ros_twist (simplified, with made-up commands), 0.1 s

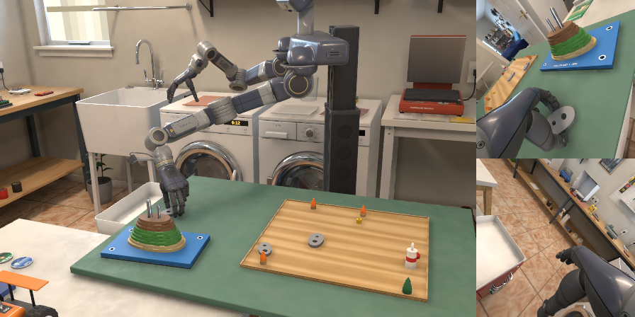R 540 -175 243, 0 0 -100, 100 0 0, 96, tips 15 -12 123, 21 106 124, 4 106 125, -13 107 122, -28 104 102. L 519 457 15, -1 0 -100, 56 -83 0, 56, tips 15 -11 124, 24 -82 126, 6 -82 125, -10 -40 66, -22 -39 59. Base. Camera 283 1827 657, 1 -94 -33, -100 0 -3

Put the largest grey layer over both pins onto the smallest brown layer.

right_twist: {linear: {x: 0.000, y: 0.000, z: 0.000}, angular: {x: 0.00, y: 0.00, z: 0.00}}
right_gripper: {position: 0.096}
right_thumb: {thumb_x: 0.000, thumb_y: 0.000, thumb_z: 0.000}
right_index: {index_x: 0.000, index_y: 0.000, index_z: 0.000}
right_middle: {middle_x: 0.000, middle_y: 0.000, middle_z: 0.000}
right_ring: {ring_x: 0.000, ring_y: 0.000, ring_z: 0.000}
right_little: {little_x: 0.000, little_y: 0.000, little_z: 0.000}
left_twist: {linear: {x: 0.000, y: 0.000, z: 0.000}, angular: {x: 0.00, y: 0.00, z: 0.00}}
left_gripper: {position: 0.050}
left_thumb: {thumb_x: 0.001, thumb_y: -0.047, thumb_z: -0.001}
left_index: {index_x: 0.009, index_y: 0.050, index_z: 0.000}
left_middle: {middle_x: 0.000, middle_y: 0.051, middle_z: -0.002}
left_ring: {ring_x: 0.000, ring_y: 0.000, ring_z: 0.000}
left_little: {little_x: 0.000, little_y: 0.000, little_z: 0.000}
cmd_vel: {linear: {x: 0.000, y: 0.000}, angular: {z: 0.00}}
